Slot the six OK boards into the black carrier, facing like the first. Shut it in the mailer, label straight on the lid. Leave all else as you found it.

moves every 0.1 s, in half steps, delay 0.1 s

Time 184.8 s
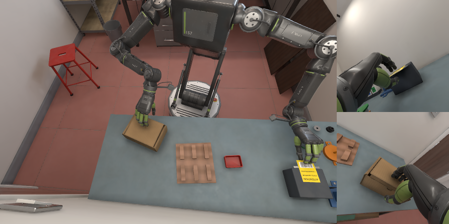C562 R461682338498597477461478411064t515508624i521585625m504589625r487586622l472588609e417649427 L628684285497550413502587550023t515472624i523434625m506435625r490460566l479461559e648627388

R500514503i501500500m500493499
R500510503 L499496498
hold
R501506504
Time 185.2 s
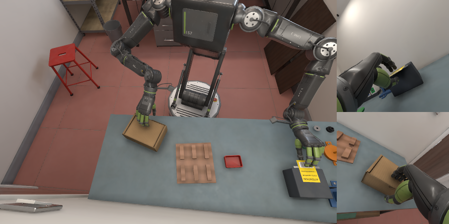C562 R461684338499597477461479411062t515508624i521585625m504586625r487586622l472588609e417650427 L628684283497550414502587550023t515472624i523434625m506435625r490460566l479461559e647628387

Rm500495500
hold
Rm500495501
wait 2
R500498503t500505500i500495500m500494500r500495500l500494500 Lt500496500i500504500m500505500
R501490502m500495500
R497478500500500500500i500495500m500495500r500495500l500494500 L500496503i500505500m500505500
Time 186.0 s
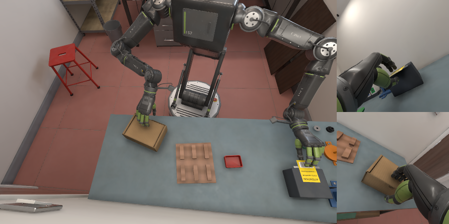C562 R461684338498597477461479411060t515509625i521584625m504585625r487584622l473586609e417650427 L628684283497550414502587550021t515471624i523435625m506436625r490460566l479461559e647628387

R490464500t500504500i500495500m500495500r500495500l500494500 Lt500497500i500505500m500505500
R477456502t500504500i500495500m500495500r500495500l500494500 Lt500497500i500505500m500505500
R467456501500496500500t500504500i500495500m500495500r500494500l500494500 Lt500497500i500505500m500505500
R464464494501486502500t500504500i500495500m500495500r500494500l500494500 Lt500497500i500505500m500505500
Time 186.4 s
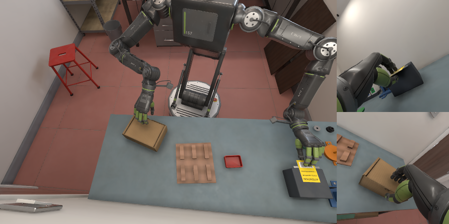C562 R459678338498597478461479410047t515515625i521577625m504578625r487577622l473577609e416647427 L628684283497550414502587550010t515467624i523442625m506443625r490460566l479461559e647628387

R465476488503474500500t500504500i500495500m500495500r500494500l500495500e475466517 Lt500497500i500505500m500505500
R467486484504466499500t500504500i500495500m500495500r500494500l500495500 L500494503t499497501i500505500m500501500
R470490482503460500500t500505500i500495500m500495500r500494500l500495500 L498492504t499500500i500503500m500502499
R472492478504458502500t500505500i500495500m500495500r500494500l500495500 L498486504t500496499i499502499m500503498
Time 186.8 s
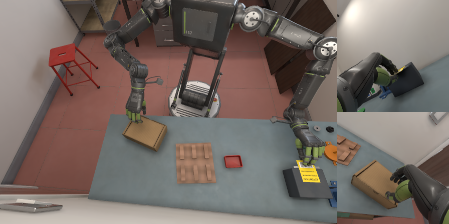C562 R451673335501598480477481404036t515520625i521570625m504571625r487570622l473570609e411641431 L628684283498550413502587550003t515465625i524447626m506446626r490460566l479461559e647628387

R471494479504458502500t500505500i500495500m500495500r500494500l500495500 L499478506t501492497i499504498m500505498r500500497l500500498
R472494481503458500500t500505500i500495500m500495500r500494500l500495500 L500468510t501490496i499504497m499505497l501500497
R472494481504458499500t499505500i500495500m500495500r500494499l500495500 L499458513r500500497
R472492481506458501500t499505500i500494500m500495500r500494499l500495500 L498450514t501492498i499505499m499505498r500500497l501499497
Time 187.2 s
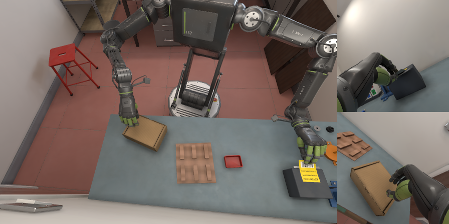C562 R446672330506599485509484402024t516526625i521564626m504565625r487562622l473564609e409636432 L628680284498550414502587550000t515461623i523449625m506449625r490460564l479461558e648625388

R473494479504456502500t500506500i500494500m500495500r500494500l500495500 L493448515500502500500i499505499
R473496479504456502500t500506500i500494500m500495500r500495500l500495500 L471456515r500500497l500500498
R475494481504458502500t500506500i500494500m500495500r500495500l500495500 L447470518500504500500t501491497i499505498m500505498r500500497l500500498
R479494483503464500500t500506500i500494500m500495500l500495500 L422480521498506501500
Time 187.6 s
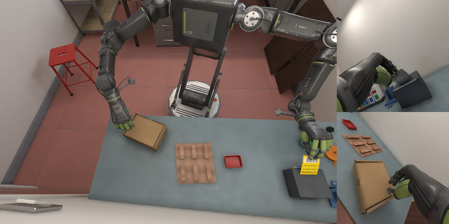C562 R440671326509599491540488409010t515533625i521557626m504559625r487555622l473557609e412634425 L625670287497550414502586550000t515461624i523450625m505450625r491460560l479460555e651617392

R485498489501472502500t500506500m500495500l500497500 L409486520498506501500r499499498l500499498
R491498497501484502500t500506500m500495500 L400490521500506500500
Rt500503499i500498499m500499499 L398490522500508500500
Rt500506498i499496498m500498499 L400492521500508500500r500499499l500499499
